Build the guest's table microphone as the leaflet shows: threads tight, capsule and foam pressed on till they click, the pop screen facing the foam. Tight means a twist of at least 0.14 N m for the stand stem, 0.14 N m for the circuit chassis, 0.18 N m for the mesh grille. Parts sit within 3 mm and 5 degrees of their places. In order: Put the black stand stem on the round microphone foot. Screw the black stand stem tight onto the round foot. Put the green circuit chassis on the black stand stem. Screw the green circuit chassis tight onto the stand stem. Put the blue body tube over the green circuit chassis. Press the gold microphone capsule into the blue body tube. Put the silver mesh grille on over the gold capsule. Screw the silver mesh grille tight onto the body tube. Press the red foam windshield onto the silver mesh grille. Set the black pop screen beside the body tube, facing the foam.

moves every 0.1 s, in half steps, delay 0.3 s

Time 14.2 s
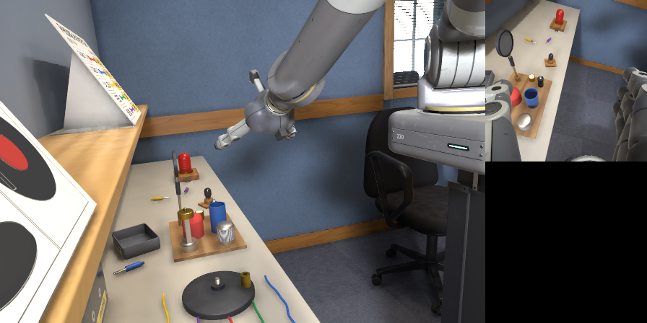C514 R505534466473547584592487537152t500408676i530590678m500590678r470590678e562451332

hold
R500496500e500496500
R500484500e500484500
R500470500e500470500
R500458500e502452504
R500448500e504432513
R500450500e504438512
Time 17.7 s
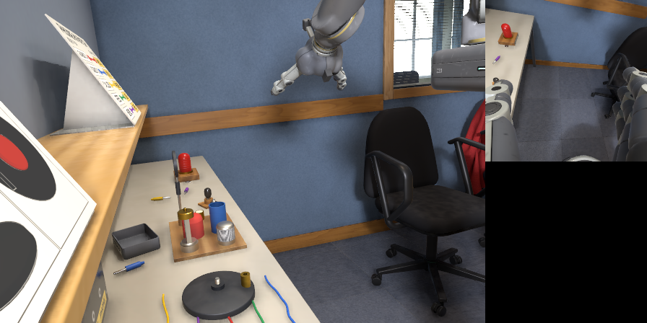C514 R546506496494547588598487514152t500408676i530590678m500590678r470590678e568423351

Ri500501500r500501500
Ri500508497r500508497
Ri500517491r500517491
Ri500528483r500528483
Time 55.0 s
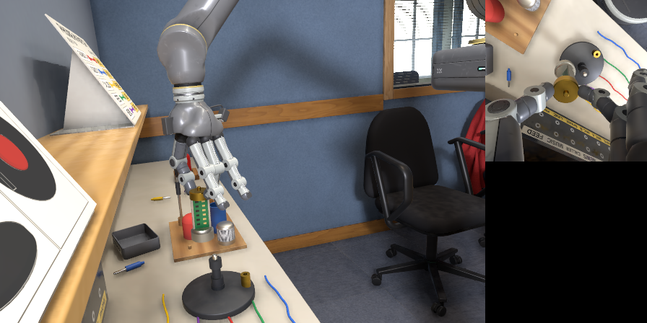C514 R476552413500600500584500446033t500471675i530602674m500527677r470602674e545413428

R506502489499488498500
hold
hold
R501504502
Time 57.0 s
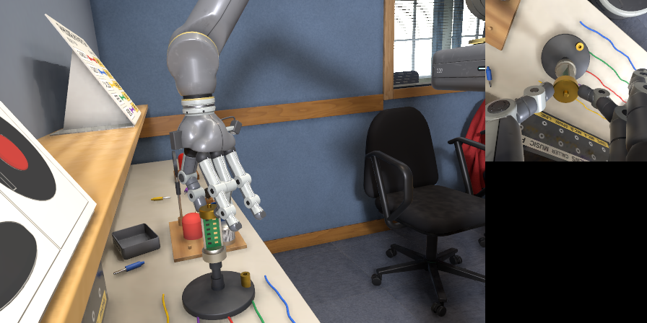C514 R480557406500600499553499415033t500470675i530602674m500527677r470602674e544414419

R502504499500614500500
R502504499500614500500e503504445
R502502499502614499500
R502502499502614499500
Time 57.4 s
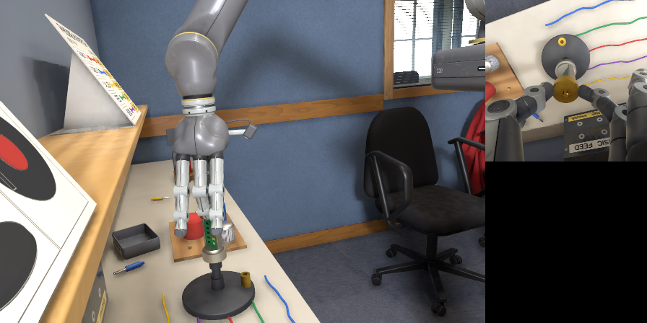C514 R480557405500600499469499405033t500470675i530602674m500527677r470602674e544414409

R501504502502614499500
R501502502502612499500
R502502499502612499500
R503502500502614499500
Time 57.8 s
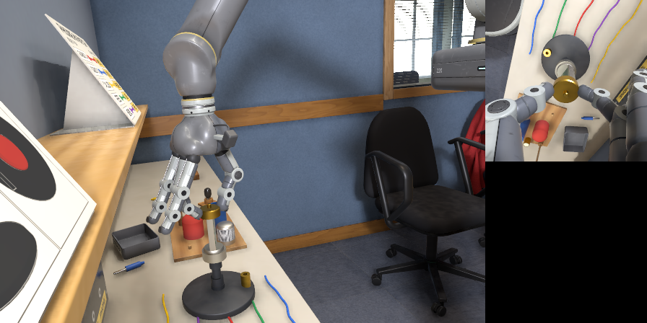C514 R479557405500600499407500463033t500470675i530602674m500527677r470602674e545415398

R503502500500612500500e506522445
R503502500500612500500
R503502500499612498500
R501502502499612498500
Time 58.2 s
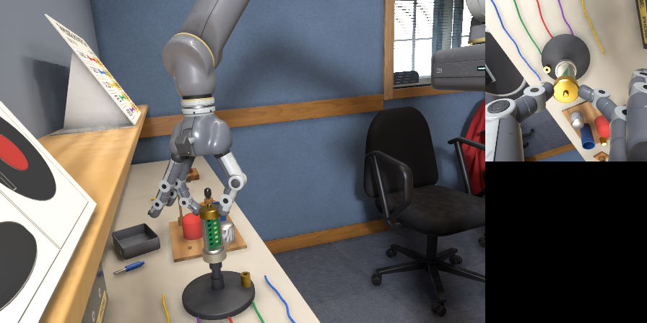C514 R479557406499600500412500547033t500470675i530602674m500527677r470602674e547418387

R503502500499612498500
R503502500499612498500
R503502500499612498500
R503502500499612498500e508542451
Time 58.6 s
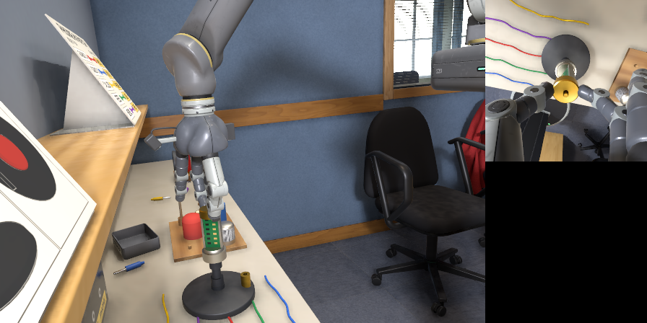C514 R479558406499600500479500598033t500470675i530602674m500527677r470602674e548423376

R503502500500612500500
R503502500500612500500
R503502500500612500500
R503502500498610501500
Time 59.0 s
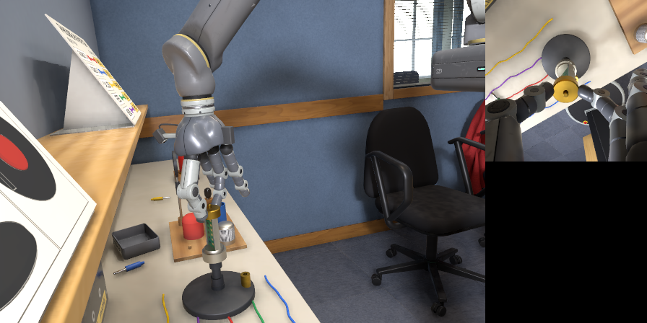C514 R479558406500600500561500580033t500470675i530602674m500527677r470602674e550432366

R503502500498608501500
R503502500500608500500
R502502499500608500500
R502502499500606500500
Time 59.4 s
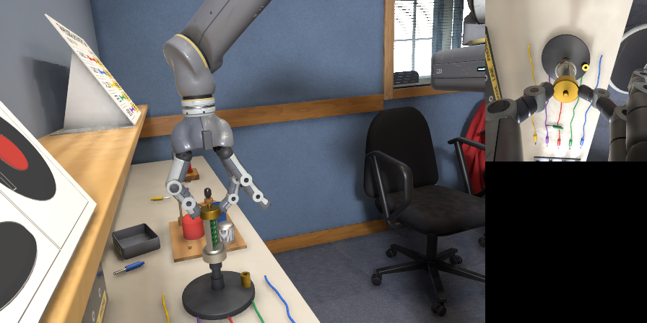C514 R480558406500600500600500507033t500470675i530602674m500526677r470602674e552441358

R502500499500604500500e509550474
R502500499498574501500
R502500499500530503500
hold
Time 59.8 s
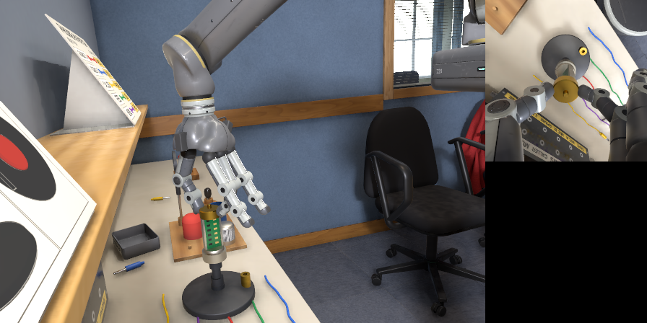C514 R480558406501600500573499431033t500470675i530602674m500527677r470602674e554451353

hold
R502502499t500523491i500504498m500466486r500504498
R502502499500500500500t500506499i500501499m500491498r500501499
Rt500499500i500499500m500501500r500499500
R500502500502492499500t500498500i500499501m500502500r500499501
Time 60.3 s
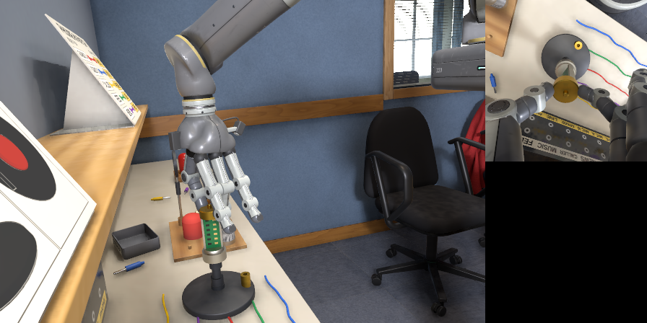C514 R480558406500600500563500422033t500470675i530602674m500527677r470602674e554453352

R500504500503452500500t500497500m500503500
R502502499501412502500t500496500i500503498m500504500r500503498
R501500502500396500500t500496500i500512492m500505501r500512492
R500500500500394500500t500496500i500516489
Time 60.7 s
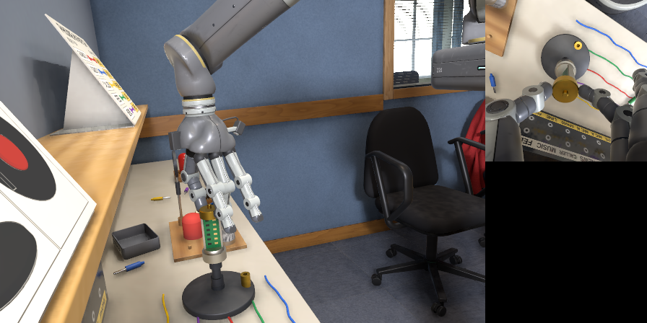C514 R480558406500600500568500427038t500467675i530602674m500529677r470603674e554451352

R498500501500392500500t500498500i500516488r500512491
R500500500500392500500i500508493r500508494
R500500500500392500500i500505496m500501500
R500500500500390500500i500505496e492462533
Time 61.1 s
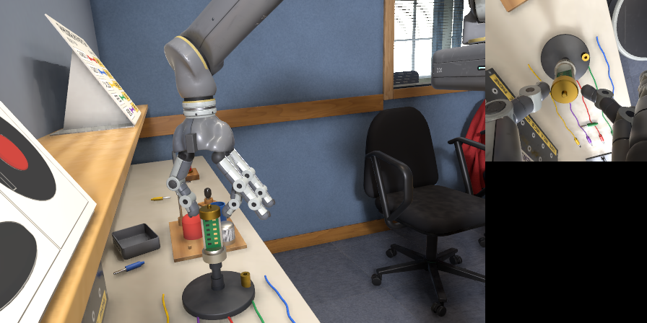C514 R480558405500600500600500497047t500463676i530615665m500534678r470613667e552441358

R498498501500390500500i500508493r500505496
R498500501500388500500i500505495r500505496
R500500500499388498500r500505496
R500500500499388498500r500504496
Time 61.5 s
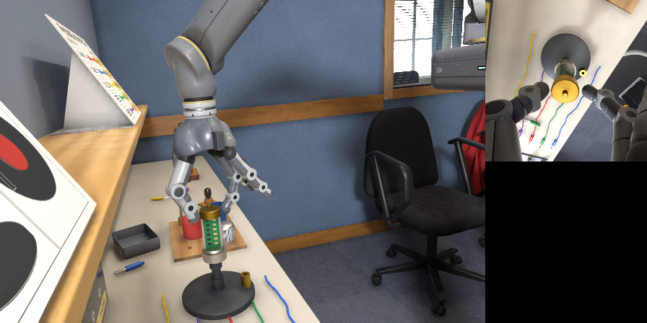C514 R480559406500600500568500573049t500462676i530621661m500534678r470618663e550432366

R500500500500388500500
R500500500500390500500e493474541
R500500500500390500500
R500502500500390500500
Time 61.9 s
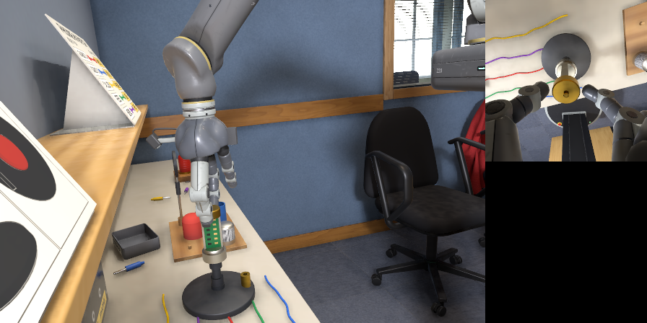C514 R480559406500600500488500599049t500462676i530624657m500535678r470623658e548424377

R500500500500390500500
R501500502500388500500
R500500500500388500500
R500502500499390498500
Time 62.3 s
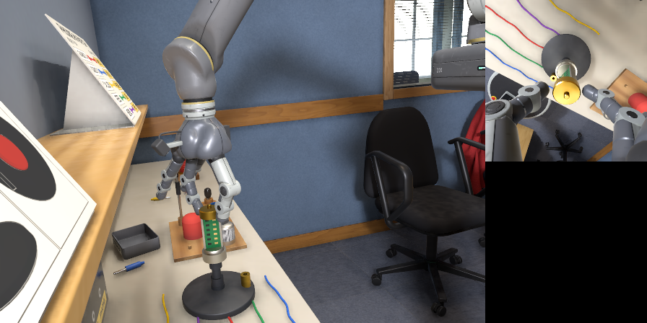C514 R480559406500600500417500556049t500462676i530624657m500535678r470624657e546419387

R500500500499390498500e494492542
R500500500500390500500
R502502499500388500500
R501502502500388500500
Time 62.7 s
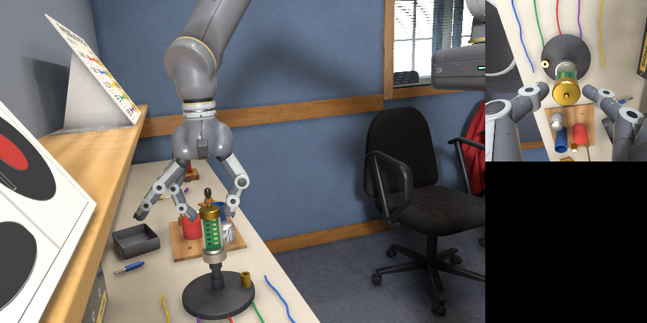C514 R480559406500600500404500473049t500462676i530624657m500535678r470624657e545416397

R501500502500388500500
R500500500500390500500
R502502499500390500500
R500502500500390500500
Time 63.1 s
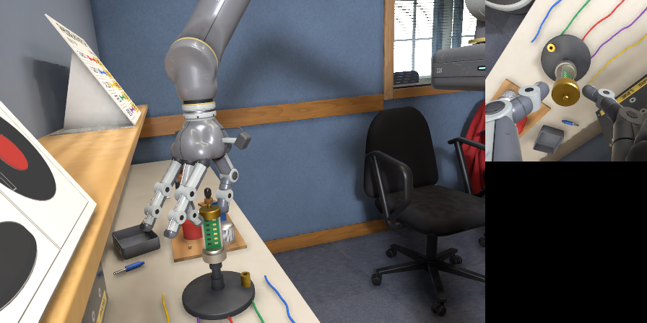C514 R480559406500600500459500409049t500462676i530624657m500535678r470624657e544415408

R500500500500422500500
R500500500500470500500
hold
R500500500
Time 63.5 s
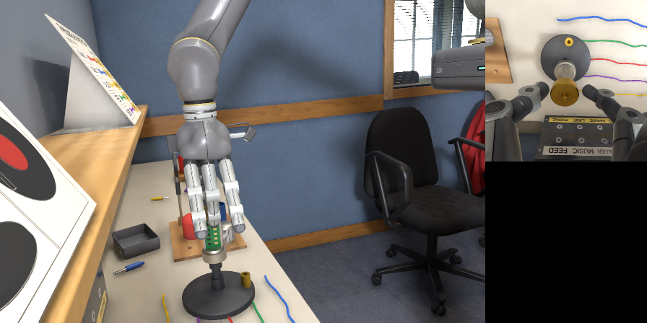C514 R480560405500600500539500408049t500462676i530624657m500535678r470624657e543415417

Rt500501500m500498500
Rt500509500m500490500
Rt500505499i500499501m500492498r500499501
Rt500500501i500501500m500499500r500501500
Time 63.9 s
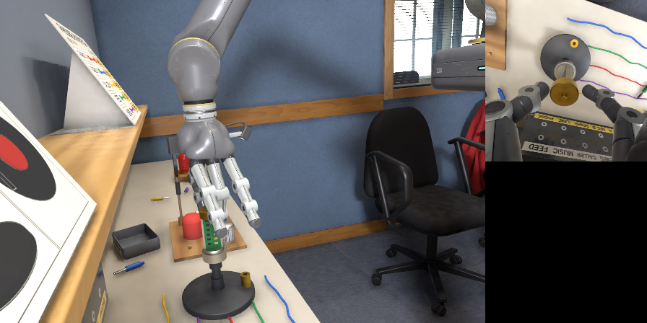C514 R480560405500600500545500411049t500462676i530624657m500535678r470624657e543415417

Rt500505499i500500501m500492498r500500501
Rt500519494i500494505m500472490r500495504
Rt500532488i500493506m500455478r500493506
R500500500500534500500t500535485i500491507m500451473r500492506
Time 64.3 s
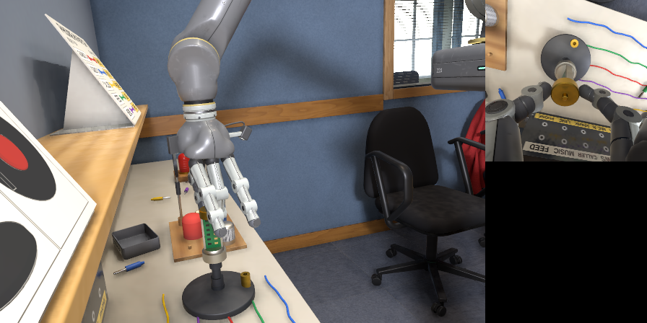C514 R480560405500600500544500410039t500466676i530624657m500529677r470625657e543415417

R500498500500580500500t500535485i500494504m500451473r500492506e503498463
R500498500500606500500i500496503r500492506
R500498500500612500500i500499501r500492505
R498498501500612500500i500501499r500492505
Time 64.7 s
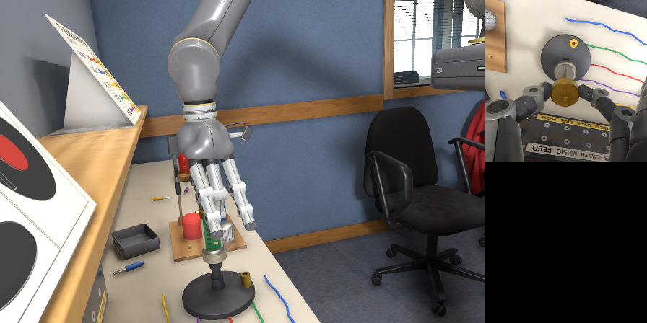C514 R480560405500600500526500404033t500469675i530612667m500526677r470617663e543415414

R498498501500612500500r500492505
R501498502502612499500r500492505e504506446
R501498502502612499500i500496502r500492505
R501498502500610500500i500494503r500493503
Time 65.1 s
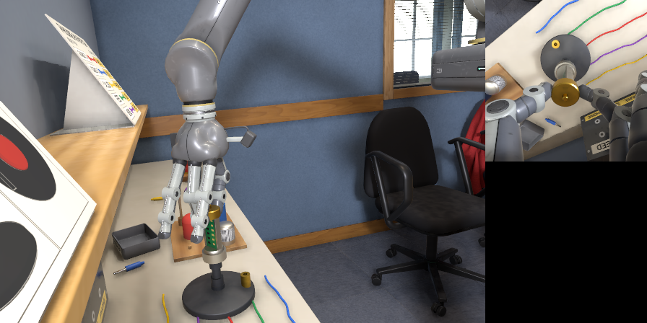C514 R479560405500600500444500417033t500469675i530608670m500526677r470607670e544415404

R503498503500610500500
R503498503502612499500i500494503r500497501
R503498503502612499500i500494503r500498501e507520444
R504498502500610500500
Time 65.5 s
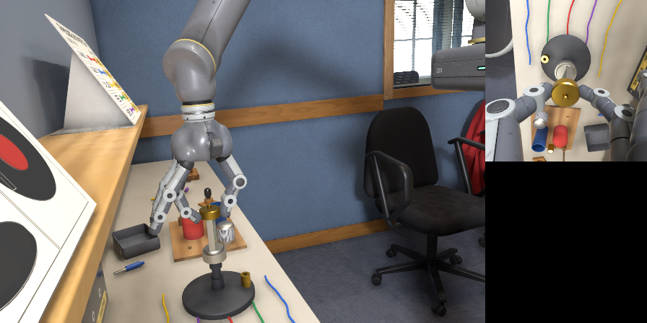C514 R479560405500600499401500489033t500470675i530604672m500526677r470598675e545417394

R504498502500610500500i500495502
R504498502500612497500
R506498500500612497500
R506498500500612500500
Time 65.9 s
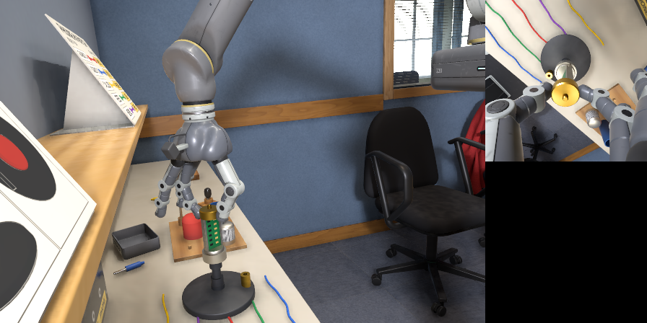C514 R479560406499600500427500568033t500470675i530598675m500526677r470595676e546422382

R506498500500612500500
R504498499500610500500e511536451
R504498499500610500500
R506498498500612500500
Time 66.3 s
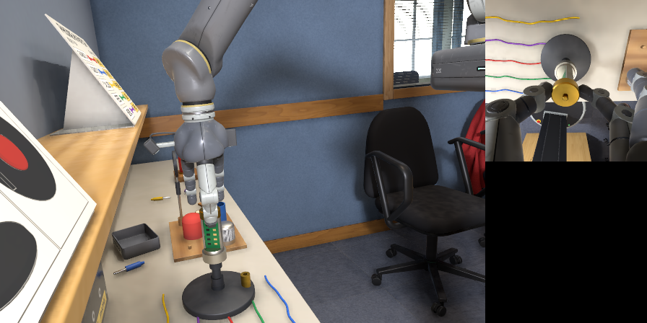C514 R479560406500600500505500600033t500470675i530595676m500526677r470595676e548428372

R503498497499612498500
R503498497499610498500
R503498497500608500500
R503498497500606500500e514542464
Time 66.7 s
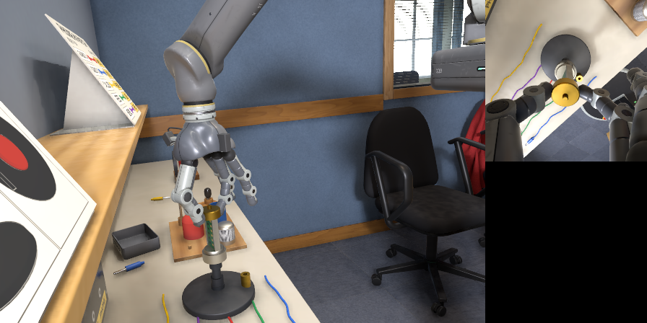C514 R480560406500600500579500561033t500469675i530595676m500526677r470595676e550437363

R503498497500606500500
R500498497500606500500
R500498497500606500500
R500498497500586500500
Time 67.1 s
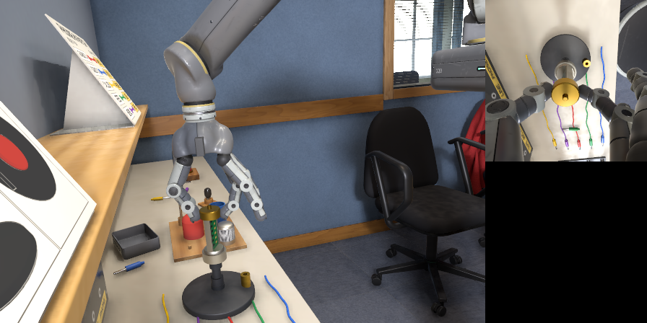C514 R480560406500600500599500483033t500469675i530595676m500526677r470595676e552447356

R502498499500542500500
hold
hold
Rt500527490m500458480
